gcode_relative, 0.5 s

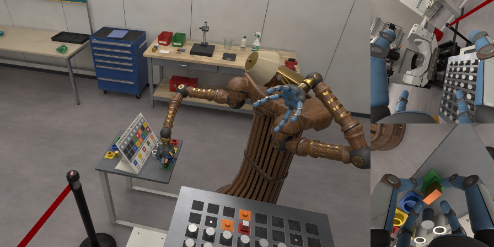R 600 -321 835, 0 0 -100, 76 -64 0, 65, tips 0 -42 179, 43 0 179, 0 42 179, -43 0 179. L 336 337 1656, 95 16 -28, 10 -97 -22, 195, tips 0 110 179, 110 0 179, 0 -110 179, -110 0 179. Base. Camera 1163 1062 2346, -37 -71 -61, -90 44 3

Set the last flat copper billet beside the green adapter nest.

T1 G91 G1 X-0.5 Y0.2 Z-0.5 A0.0 B0.0 C0.0 S32.1
T1 M100 (thumb) 0.0 16.7 0.0
T1 M100 (index) -18.2 0.1 0.4
T1 M100 (middle) 0.0 -17.9 0.2
T1 M100 (ring) 18.2 0.0 0.1
